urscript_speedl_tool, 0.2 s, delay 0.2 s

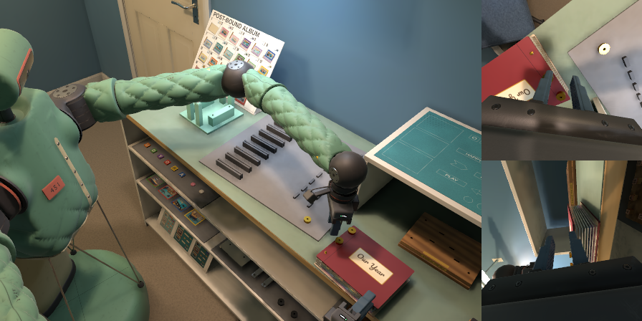R 310 877 478, 74 -1 68, 7 99 -7, 26. L 258 852 684, 0 100 1, 4 -1 100, 32. Base. Camera 1758, 1 67 74, 100 -1 0

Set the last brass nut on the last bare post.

speedl(in_tool([0.000, 0.000, 0.000, 0.00, 0.00, 0.00]), a=5) # right
rq_move(195) # right
speedl(in_tool([0.072, 0.135, 0.030, 0.05, -0.03, -0.58]), a=5) # left
rq_move(182) # left
set_base([0.000, 0.000, 0.00])
